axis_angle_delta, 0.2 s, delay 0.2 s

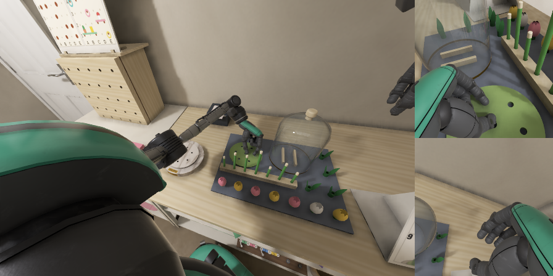R 565 -54 317, 0 0 -100, 100 0 0, 30, tips 15 24 125, 21 69 126, 4 70 125, -12 70 122, -28 72 109. L 508 209 25, -45 -21 -87, -38 92 -2, 5, tips 16 -34 124, 15 -64 125, 6 -44 67, -9 -40 59, -21 -40 54. Base. Head 42 38. Camera 127 58 501, 49 53 -69, 66 -74 -10

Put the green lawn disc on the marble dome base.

right position: 0.0 0.0 0.0; gripper: 3.0; thumb: 0.0 0.0 0.0; index: 0.0 0.0 0.0; middle: 0.0 -0.1 0.0; ring: 0.0 0.0 0.0; little: 0.0 0.0 0.0
left position: -0.2 0.8 2.4; rotation: 0.02 0.04 1.00 1.7; gripper: 0.0; thumb: 0.0 -0.9 -0.3; index: 0.1 0.9 -0.3; middle: 0.0 0.0 -0.3; ring: -0.1 -0.1 -0.2; little: 0.0 -0.1 -0.2
base: 0.0 0.0 0.0
